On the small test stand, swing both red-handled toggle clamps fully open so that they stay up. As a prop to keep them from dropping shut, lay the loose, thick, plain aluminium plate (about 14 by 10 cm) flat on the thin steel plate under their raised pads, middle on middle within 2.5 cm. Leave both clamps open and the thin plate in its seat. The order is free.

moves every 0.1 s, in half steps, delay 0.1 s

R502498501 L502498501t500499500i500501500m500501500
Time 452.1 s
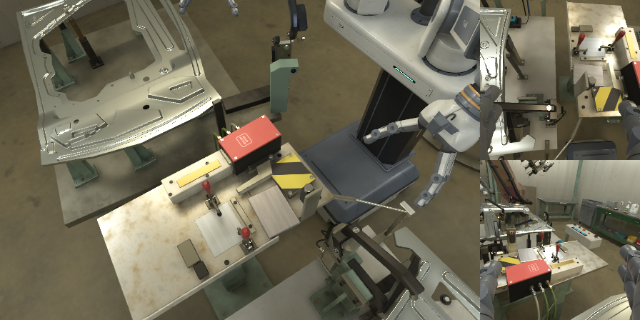C558 R469632457497518402402482499126t500425646i512574647m488574647e495623515 L563634324445581479457494590126t500575645i512426647m488426647e605595358

L487498505495508497500t500491500i500509500m500509500
L460496511487520494500t500488500i500512500m500512500
L440498516480530491500t500489500i500511500m500511500
L434498517478534489500t500492500i500511500m500511500
L434500517479534488500t500493500i500511500m500511500
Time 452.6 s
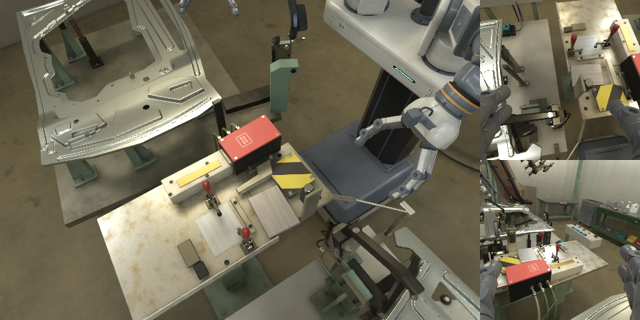C558 R469632457497518402402482499126t500425646i512574647m488574647e495623515 L555634326447582479470505595107t500563646i512439647m488439647e599594359

L436502518481534489500t500494500i500511500m500511500
L436506518480532491500t500494500i500511500m500511500
L436508518478532489500t500494500i500504500m500504500
L436508518478534489500t500493500i500504500m500504500
L434510517480534491500t500492500i500504500m500504500
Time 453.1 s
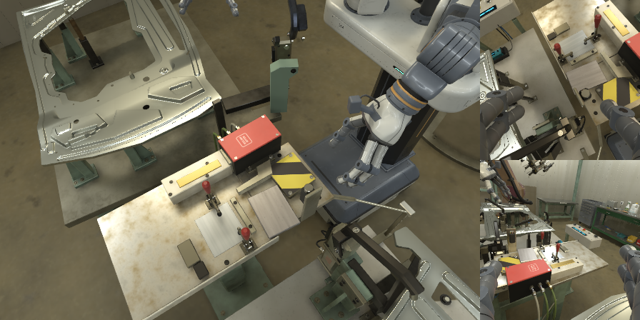C558 R469632457497518402402482499126t500425646i512574647m488574647e495623515 L538635331449584479500524597085t500553646i512452647m488452647e584594361

L436514518480534491500t500499500i500503500m500503500
L436516518478532489500t500488499i500513499m500513499
L436516518478532489500t500498500i500501500m500501500
L436518518481532489500t500497500
L436522518481534489500
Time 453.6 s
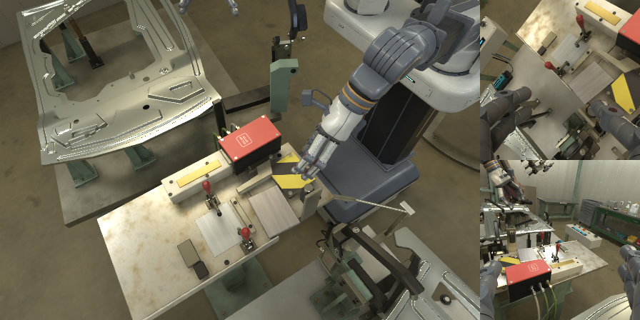C558 R469632457497518402402482499126t500425646i512574647m488574647e495623515 L521640335452585479530539587068t500544646i512460647m488460647e569596364

L436524518478534489500i500498500m500498500
L436526518478534489500
L437526516478532489500
L437528516480532491500
L436532518480534491500
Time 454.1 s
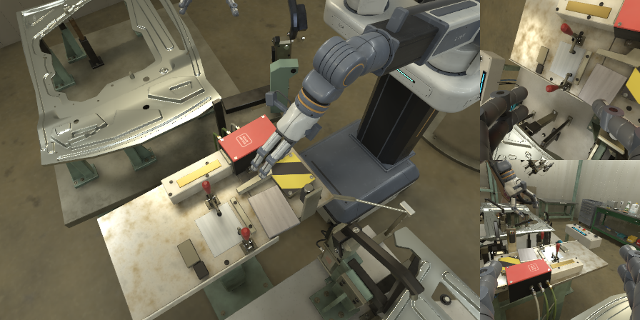C558 R469632457497518402402482499126t500425646i512574647m488574647e495623515 L504647339454586477557549566072t500545646i512456647m488456647e553601367

L436532518480534491500
L438534518480532491500
L455524515486524492500
L480512508
L497500500497502500500
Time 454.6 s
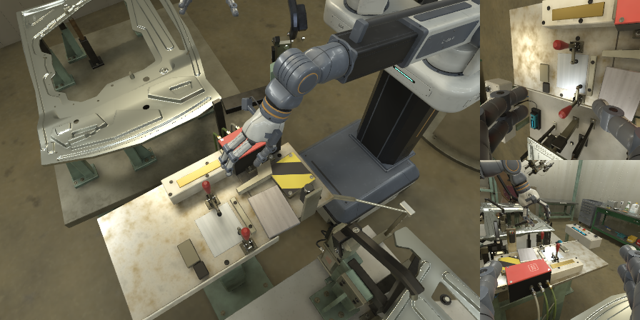C558 R469632457497518402402482499126t500425646i512574647m488574647e495623515 L490655343455586476575551541072t500545646i512456647m488456647e539607371

hold
hold
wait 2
L504496501
L504494501
L504494501
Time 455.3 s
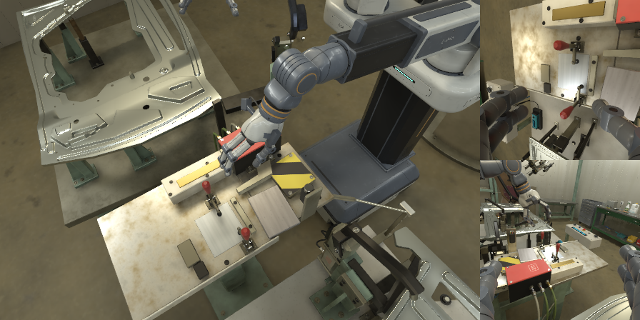C558 R469632457497518402402482499126t500425646i512574647m488574647e495623515 L490655342455586475575552541072t500545646i512456647m488456647e538608371

hold
hold
L498500499
L476514493497500505500
L448530487494498513500
L425544481490498517500
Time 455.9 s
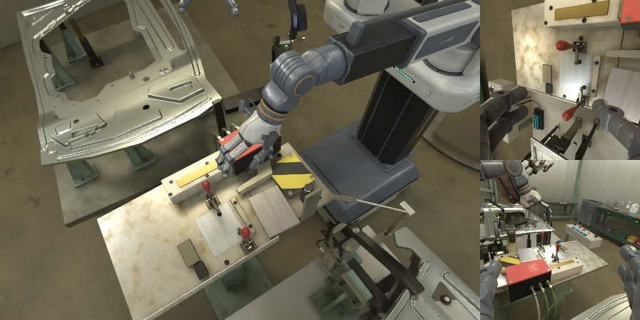C558 R469632457497518402402482499126t500425646i512574647m488574647e495623515 L487657341453584474574554540072t500545646i512456647m488456647e537608371

L416550480489498519500
L413554480488498521500
L418554484489496522500
L431556490492498514500
L444554502
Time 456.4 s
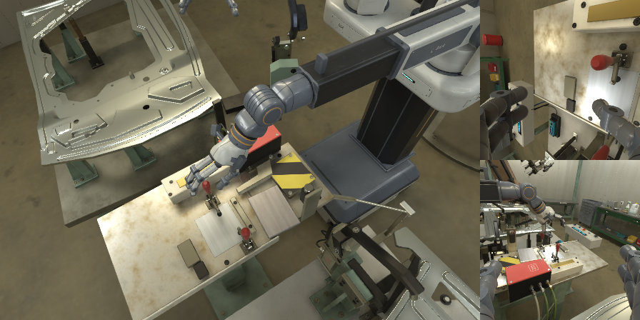C558 R469632457497518402402482499126t500425646i512574647m488574647e495623515 L466670336441573465563568537072t500545646i512456647m488456647e525624370

L455534529
L461512555
L462502571
L458508583
L451524593507500505500
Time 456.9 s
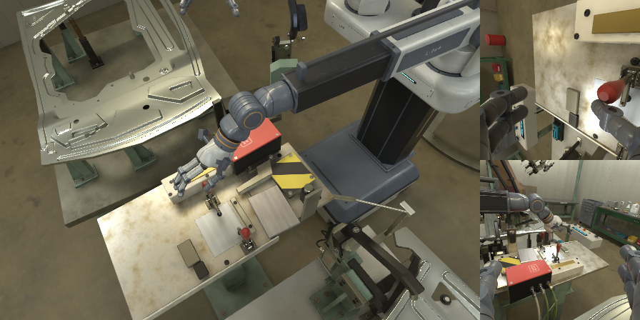C558 R470632456497518402402481499126t500425646i512574647m488574647e495623515 L458676340442572463564569534070t500543646i512456647m488456647e516632374

L458540576t500503500
R500498503 L482538532t500503499
R506496492 L495530514t500503499
L499522509
R503496500 L497516510t500503500
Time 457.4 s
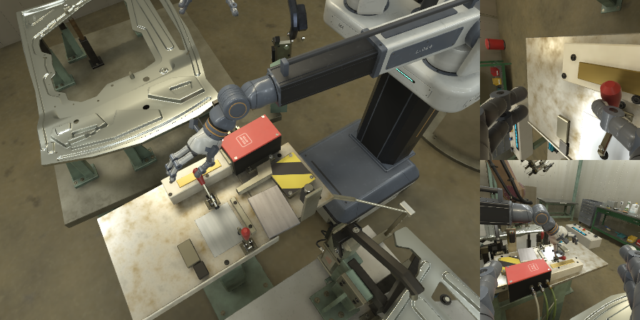C558 R469632458497518402402482499126t500425646i512574647m488574647e495623516 L449685354440572465562569536070t500543645i512456647m488456647e509639385

hold
R499498502 Lt500508501
L495508507t500509501
Lt500511501
Lt500512501
L500494500t500513501
L506470487t500514501
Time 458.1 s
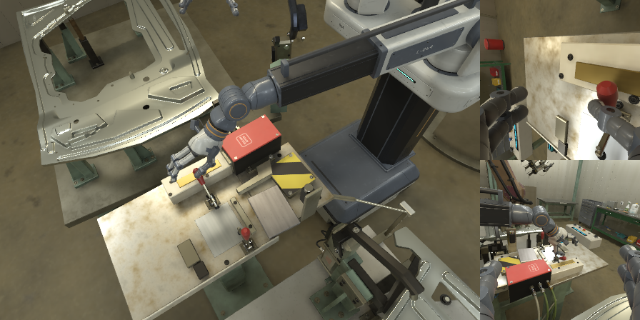C558 R469632457497518402402481499126t500425646i512574647m488574647e495623515 L450685355441572465563569536067t500540645i512456647m488456647e509640385

R502498501 L519452467
R504496501 L535448444t500506500
L548462426t500495500
L553478418t500493500
L559488417t500493500
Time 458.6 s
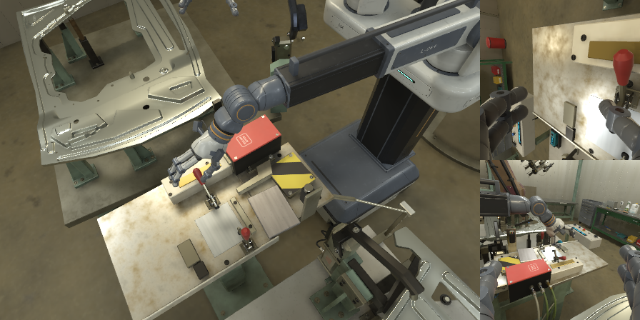C558 R469632458497518402402482499126t500425646i512574647m488574647e495623515 L455677345440572465562569536079t500552646i512456647m488456647e514633377

L565492419
L567494423
L566496424
L561498431
L556500439
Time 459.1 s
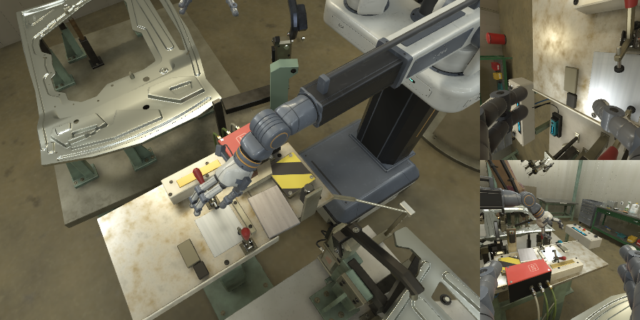C558 R469632457497518402402482499126t500425646i512574647m488574647e495623515 L470676325440572465562569536072t500545646i512456647m488456647e528632361

L548500443
L544498438
L543500432
L544504428
L551518414
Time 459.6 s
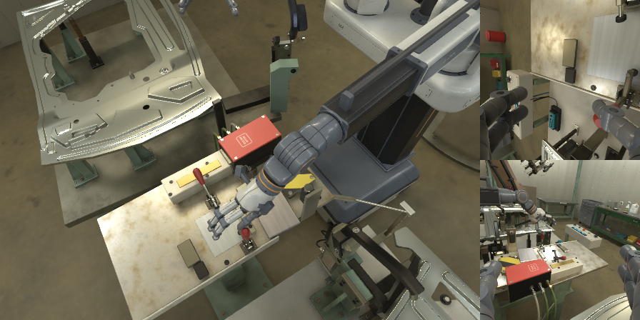C558 R469632458497518402402482500126t500425646i512574647m488574647e495623515 L480676313439572467562569538072t500545646i512456647m488456647e537632349

L554536411
L528542454
L513534482
R499498509 L507524490
L506520492
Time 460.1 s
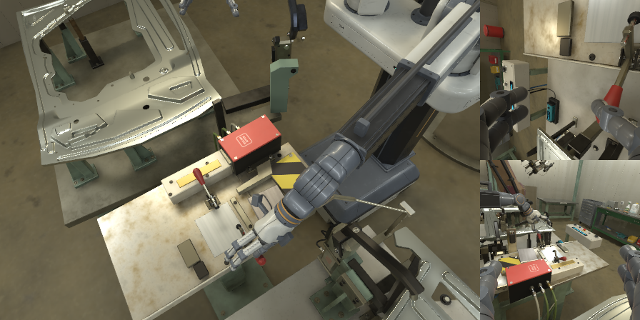C558 R469632457497518402402482499126t500425646i512574647m488574647e496623515 L489683297440572465562569537071t500544646i512456647m488456647e543638337

L507514493t500503500
Lt500506500
R502498497 L505508493t500508500
Lt500510500
Lt500512500
R501498498 L502502497t500514500i500498500m500498500
L499480509t500525499i500490500m500490500
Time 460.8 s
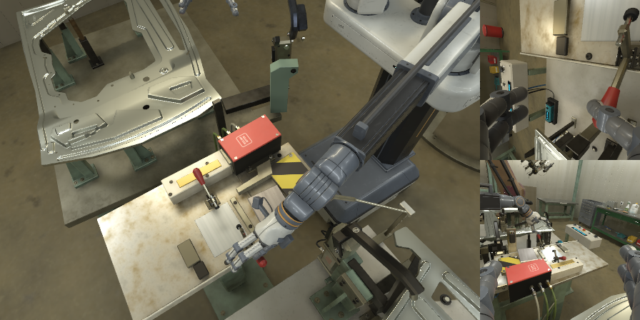C558 R469632458497518402402482499126t500425646i512574647m488574647e495623515 L490686297440572465562569537066t500539645i512456647m488456647e543640336

L498460523t500536497i500483500m500483500
L505462541504500491500t500534496
L517480552511500478500t500513498
L527502556515500472500t500494502
L533514558518500471500t500488503
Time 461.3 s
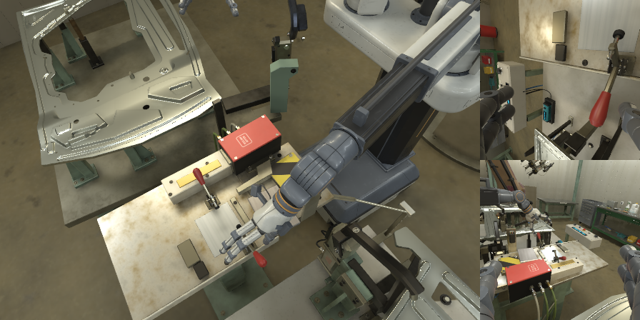C558 R469632457497518402402482499126t500425646i512574647m488574647e495623515 L491680304445577468567564539118t500575642i512440647m488440647e542633341

R503498500 L537520558519500469500
L537522558518500468500
L537522558519500467500
L536522560519498467500
L535522557519498469500
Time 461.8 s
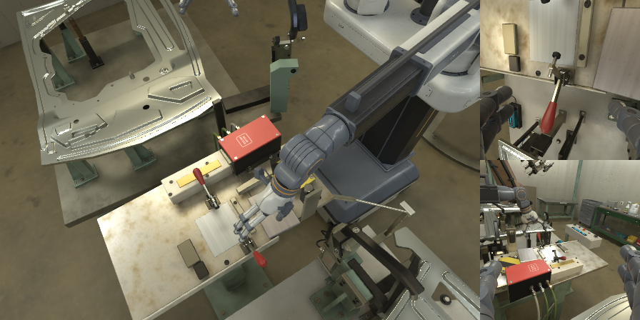C558 R469632457497518402402482499126t500425646i512574647m488574647e495623515 L499686319468593481580537547107t500563645i512439647m488439647e538630347

L535524557519500469500
L533520553518500471500
L529516545514500473500
L518510527509500484500
L509502511
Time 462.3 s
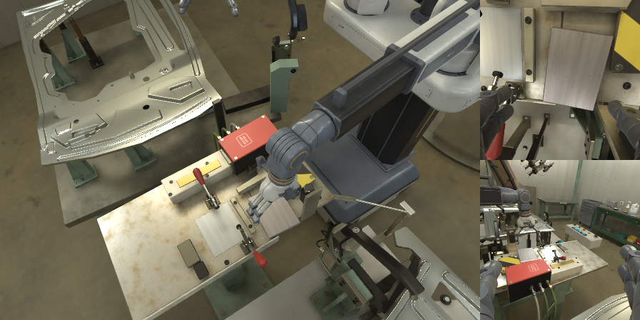C558 R469632457497518402402482499126t500425646i512574647m488574647e495623515 L508692333492600495585509551107t500563645i512439647m488439647e532631351

L503498502
hold
hold
hold
L503524500501500498500
L504550498502500497500
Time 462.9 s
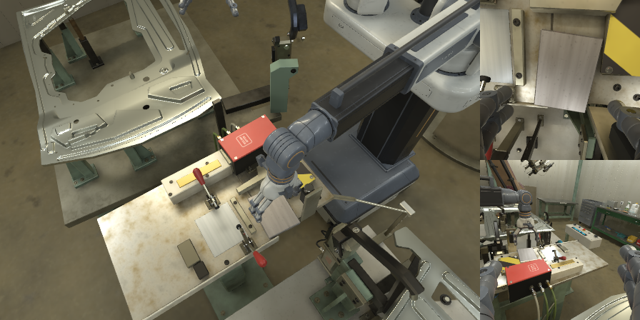C558 R469632457497518402402482499126t500425646i512574647m488574647e495623515 L509693334495600497586506551107t500563645i512439647m488439647e532632352

L505564496503500495500
L504558498503500495500
L504548498
L503538500500500497500
L503530500
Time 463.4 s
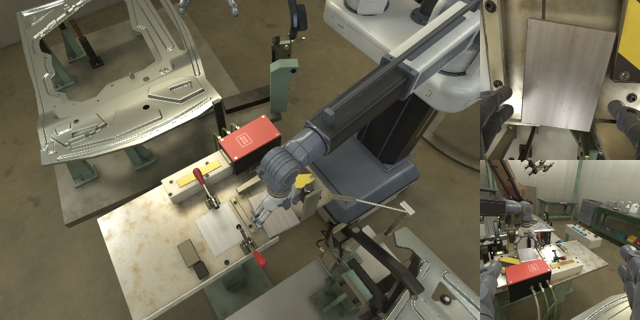C558 R469632457497518402402482499126t500425646i512574647m488574647e495623515 L510707334499600500586501551107t500563645i512439647m488439647e530643350

L502526501
L503520500
L503514500
L502508501
Lt500499501
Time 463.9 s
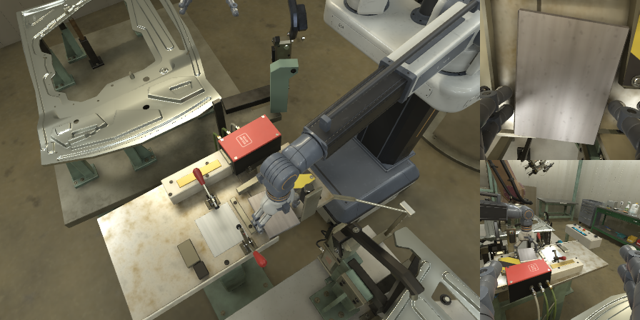C558 R469632458497518402402482499126t500425646i512574647m488574647e495623515 L510712334500600499586501551107t500563645i512439647m488439647e529648350

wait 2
L503504500t500491500i500508500m500508500
L503498500t500492501i500504501m500504501
Lt500478502i500516502m500516502
R502496501 Lt500466499i500525501m500525501
Lt500462497i500528500m500529500
L500500500t500463496i500527499m500530499
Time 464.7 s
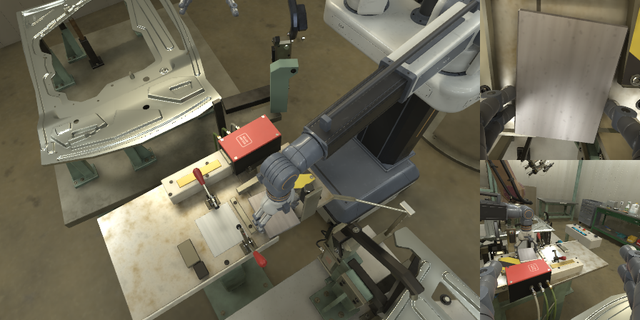C558 R469632457497518402402482499126t500425646i512574647m488574647e495623515 L510712333500600499586501551095t500557646i512445648m488443648e530648349

Lt500462495i500528498m500531498
L500500500500500500500t500463495
L502494501
L502488501
L502476501
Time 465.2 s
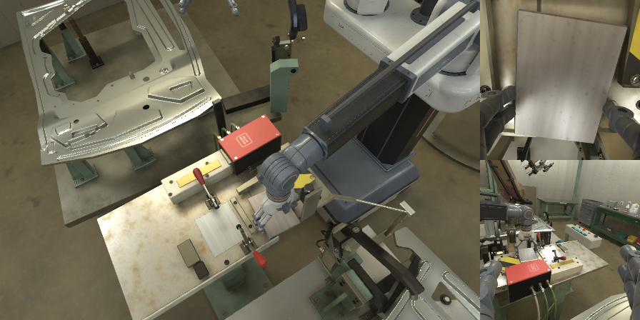C558 R469632457497518402402482499126t500425646i512574647m488574647e495623515 L510712333500600500586500551094t500556646i512446647m488444647e529648349

L502466501496500499500
L502456501492500497500
L500444503487500494500
L499436504484500491500
L499436504483500490500
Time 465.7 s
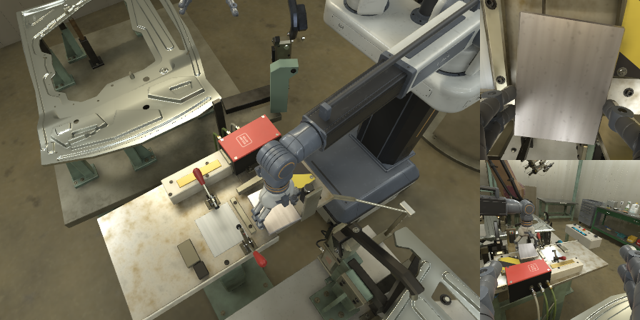C558 R469632457497518402402482499126t500425646i512574647m488574647e495623515 L510703333503600493586501551094t500556646i512446647m488444647e528641352

L500456503487500494500
L502478501
hold
hold
hold
L488480496496514502500
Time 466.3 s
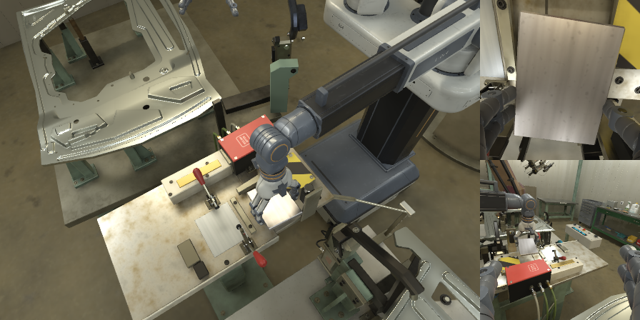C558 R469632457497518402402482499126t500425646i512574647m488574647e495623515 L509696333507599486586501551094t500556646i512446647m488444647e526635357

L473464493490528503500
L464454492485536504500
L464454492485536504500
L463456491487534505500
L463460491487534505500
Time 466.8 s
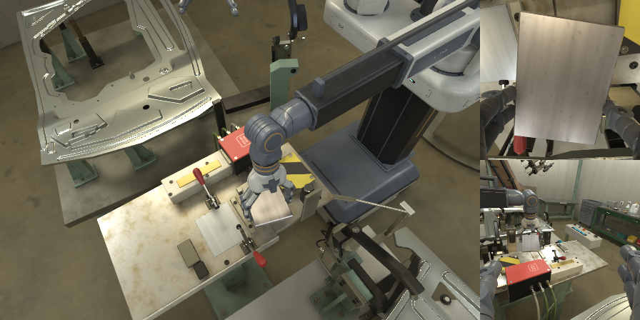C558 R469632457497518402402482499126t500425646i512574647m488574647e495623515 L503689331501597477595506531094t500556646i512446647m488444647e523630360

L461464489487536505500
L459468488485536504500
L459474488485534504500
L461478489487534505500
L461482489487536505500
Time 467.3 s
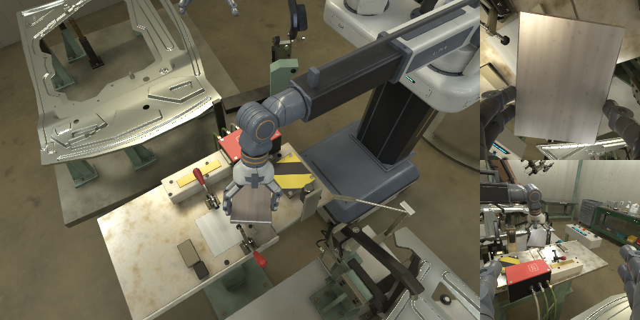C558 R469632457497518402402482499126t500425646i512574647m488574647e495623515 L492682328489593466599511500094t500556646i512446647m488444647e520626362

L459484488485536507500
L458488487485534507500
L458490487487534505500
L456490486485536504500
L456490486485536504500
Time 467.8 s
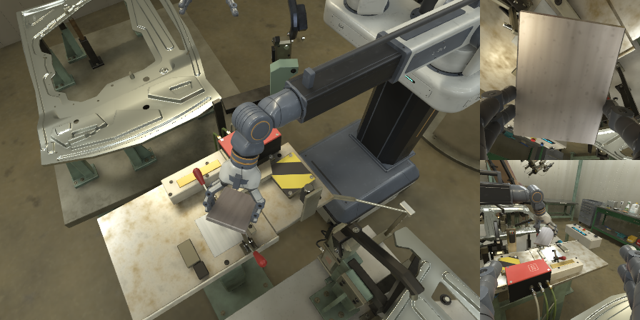C558 R469632457497518402402482499126t500425646i512574647m488574647e495623515 L480679324474588461594514468094t500556646i512446647m488444647e518626362

L456490486487534505500
L456490486487534505500
L456490486487536505500
L456490486487536505500
L459494485487534505500
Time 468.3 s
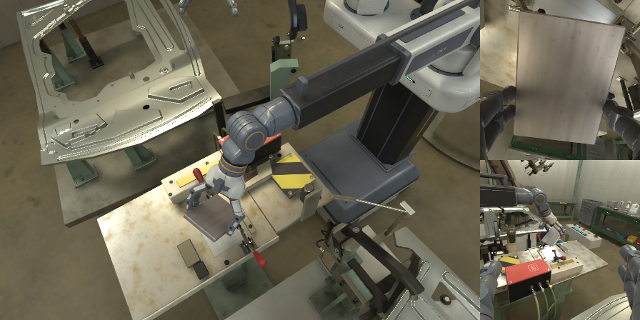C558 R469632457497518402402482499126t500425646i512574647m488574647e495623515 L468678320459582460579511440094t500556646i512446647m488444647e515628358

L462504485485530507500
L472530488487520508500
L484554491491508509500
L498568499
L510568507501498498500
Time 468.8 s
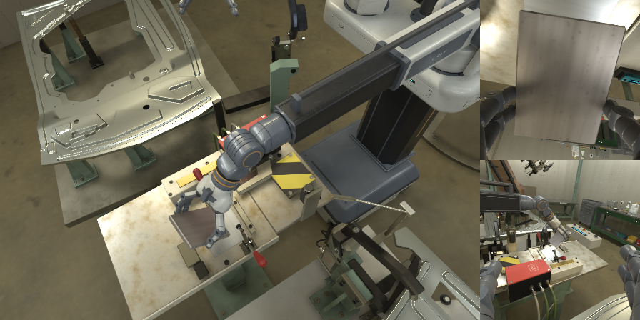C558 R469632457497518402402482499126t500425646i512574647m488574647e495623515 L459684317446575462564507424094t500556646i512446647m488444647e513637354

L524558517508500489500
L536542525514500480500
L540528526516500477500
L534518524514500480500
L521508515511500488500
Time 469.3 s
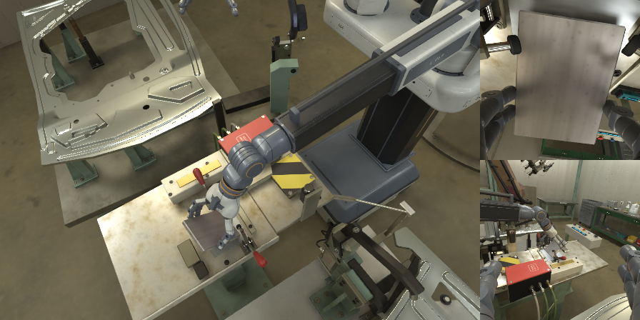C558 R469632457497518402402482499126t500425646i512574647m488574647e495623515 L465699321454583467565506424094t500556646i512446647m488444647e513646355

hold
hold
hold
Lm500491500
hold
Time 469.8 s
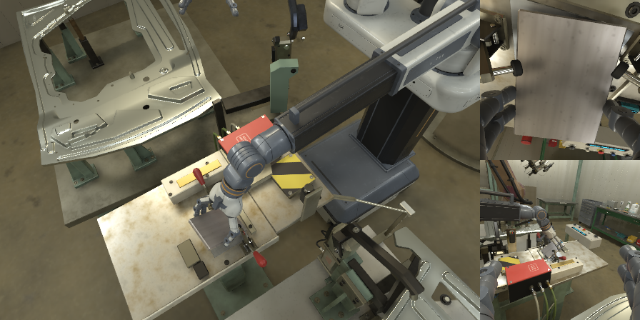C558 R469632457497518402402482499126t500425646i512574647m488574647e495623515 L467700323459587471565506424094t500556646i512446647m488444647e513645354

Lm500491500
Lt500470496i500536499m500492499
Lt500473497i500540499
Lm500500501
hold
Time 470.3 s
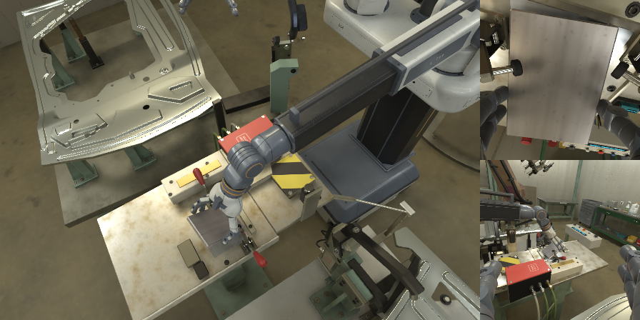C558 R469632457497518402402482499126t500425646i512574647m488574647e495623515 L467700323459587471565506424098t500548646i512438646m488430646e513645354

hold
hold
hold
L503502500
L502512497
L500518493499500502500
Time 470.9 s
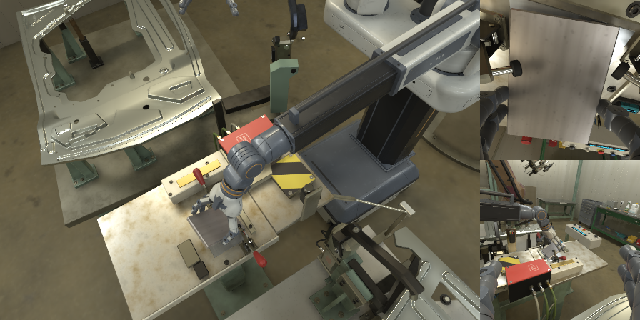C558 R469632457497518402402482499126t500425646i512574647m488574647e495623515 L467701323459586471565506425096t500549646i512439646m488432648e513645354

L500518490497500505500
L498518489495500507500
L499520492498500506500
L497518493498500506500
L498516496497500505500
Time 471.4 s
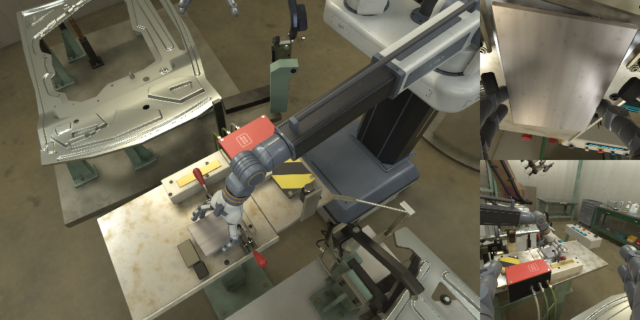C558 R469632457497518402402482499126t500425646i512574647m488574647e495623515 L466707320456585469565507425096t500549646i512439646m488432648e514651353

L498514499497500505500
L500510500
hold
hold
hold
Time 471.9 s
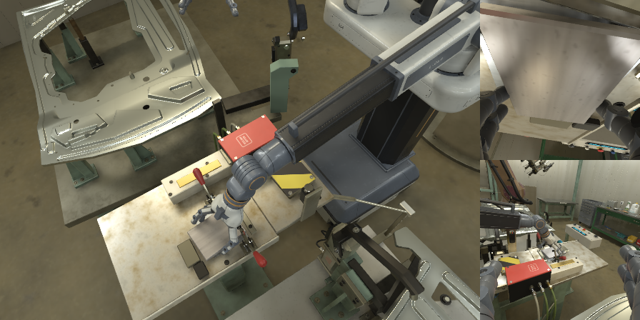C558 R469632457497518402402482499126t500425646i512574647m488574647e495623515 L465711319454583468565507425096t500549646i512439646m488432648e514656353

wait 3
L500494503
hold
hold
L503496502500500503500
hold
L503496500500500500500t500486500i500521502m500502500
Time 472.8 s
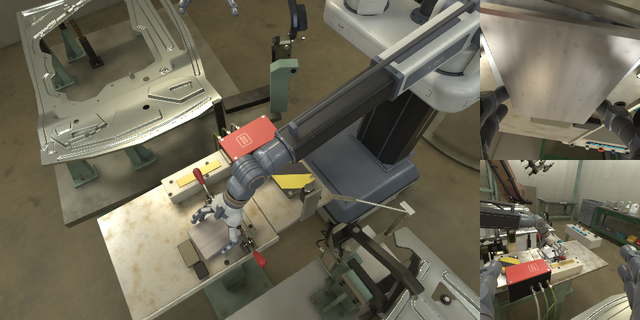C558 R469632457497518402402482499126t500425646i512574647m488574647e495623515 L465710320454583468565507424096t500549646i512439646m488432648e514656353

L503496500500500500500t500501500i500500501m500500499
Lt500501500i500499500m500498500
Lt500502500i500497500m500495500
Lm500498500
Lm500503500
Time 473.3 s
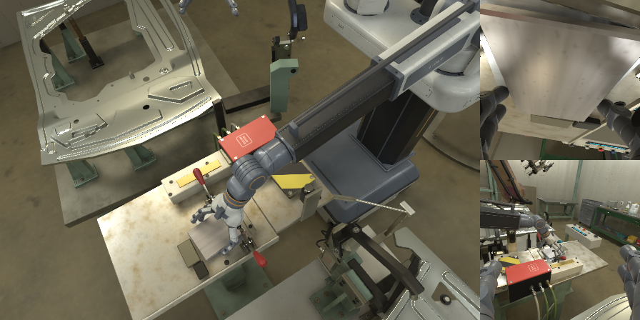C558 R469632458497518402402482499126t500425646i512574647m488574647e495623515 L465710320454583468565507424102t500552647i512435646m488429647e514656353

L500498503m500506500
L499498504t500507500i500501500m500505500
L497488508t500509499m500505499
L499472509t500509499
L500452507i500501500m500501499
L504436505t500504500
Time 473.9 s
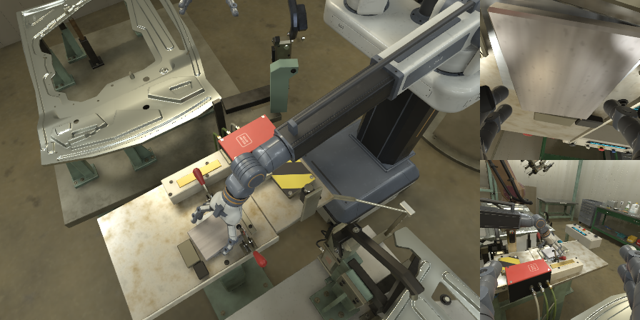C558 R469632457497518402402482499126t500425646i512574647m488574647e495623515 L465708321454583468565507424106t500560646i512436646m488438647e514654354

L507418505
L511402505t500502500i500501501
L520394509499500502500
L534394517497500505500
L548396526494500508500
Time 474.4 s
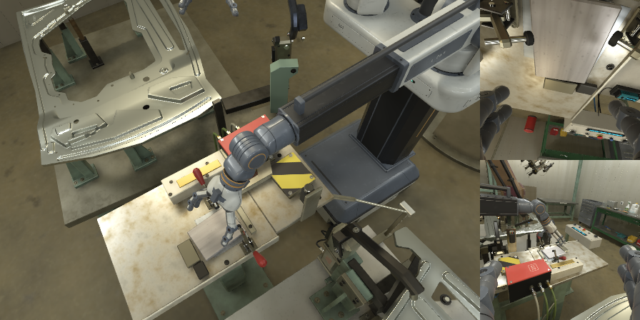C558 R469632457497518402402482499126t500425646i512574647m488574647e495623515 L466688322454583468565507424110t500564646i512437647m488438647e516637356

L557398531495500511500
L557406531496500509500
L552416527497500508500
L537438521497500505500
L519468511498500503500
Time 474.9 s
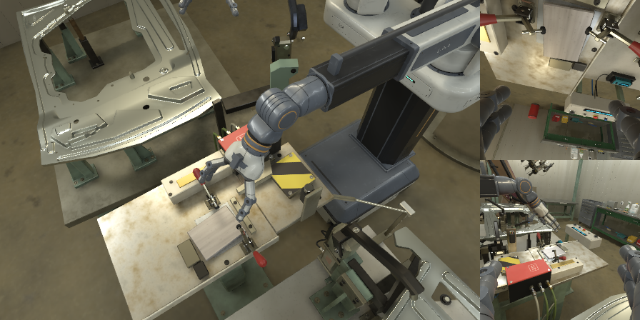C558 R469632458497518402402482499126t500425646i512574647m488574647e495623515 L479664329448578465564509424110t500564646i512437647m488438647e531619365

hold
hold
hold
L502496501
hold
